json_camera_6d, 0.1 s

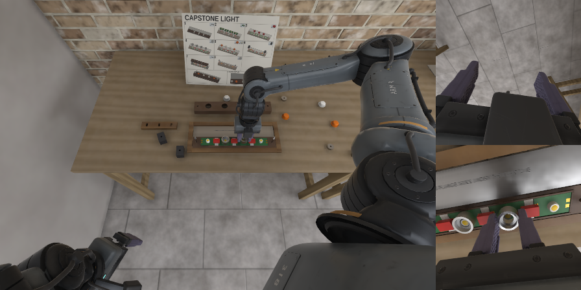R 109 -30 781, 0 46 89, 100 0 0, 33. L -216 264 416, 0 45 89, 45 -80 40, 94. Base. Head -52 63. Camera 1568, 0 -45 -89
{"right": {"position": [0.109, -0.030, 0.781], "rotation": [-0.001, -0.889, 0.458, 1.000, -0.003, -0.004], "gripper": 0.033}, "left": {"position": [-0.216, 0.264, 0.416], "rotation": [-0.893, -0.401, 0.207, 0.451, -0.796, 0.404], "gripper": 0.094}, "base": [0.000, 0.000, 0.000], "head": [-0.906, 1.100]}

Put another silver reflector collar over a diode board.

{"right": {"position": [0.109, -0.029, 0.786], "rotation": [0.000, -0.890, 0.457, 1.000, -0.002, -0.003], "gripper": 0.000}, "left": {"position": [-0.216, 0.264, 0.416], "rotation": [-0.893, -0.401, 0.207, 0.451, -0.796, 0.403], "gripper": 0.094}, "base": [0.000, 0.000, 0.000], "head": [-0.904, 1.100]}
